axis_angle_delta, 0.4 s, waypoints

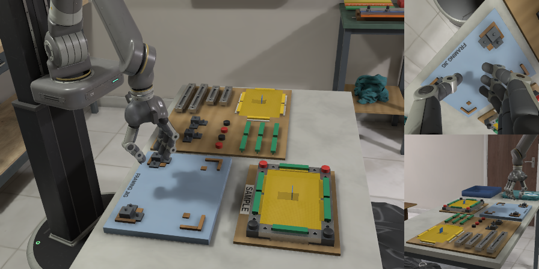R 513 -193 127, 1 2 -100, 49 87 2, 40, tips 0 -33 176, 30 30 178, 0 31 178, -30 30 178. Camera 1164 -1023 782, -43 75 -50, 88 48 -5

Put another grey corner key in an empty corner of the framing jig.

position: -2.5 13.8 -0.2; rotation: 0.00 0.00 -1.00 28.6; thumb: 0.0 0.0 0.0; index: 0.0 0.0 0.0; middle: 0.0 0.0 0.0; ring: 0.0 0.0 0.0
